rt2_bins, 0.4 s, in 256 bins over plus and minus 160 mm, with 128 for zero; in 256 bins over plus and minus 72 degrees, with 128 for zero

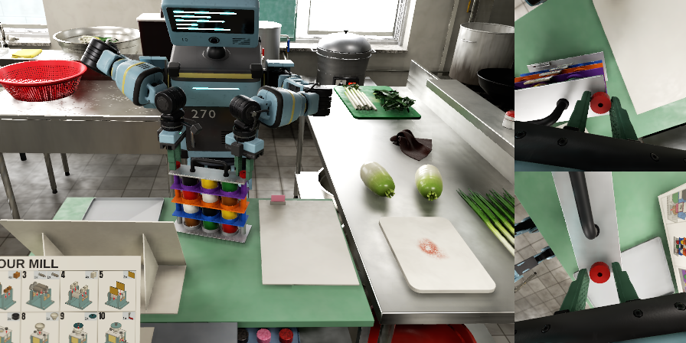R 490 -114 1088, 0 0 -100, 98 -21 0, 35. L 550 103 1085, 0 0 -100, 62 78 0, 29. Base. Camera 1737 84 1733, -88 4 -47, 4 100 3

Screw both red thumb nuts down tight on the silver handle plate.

0 128 128 128 128 128 206 167 128 128 128 128 128 206 166 128 128 128
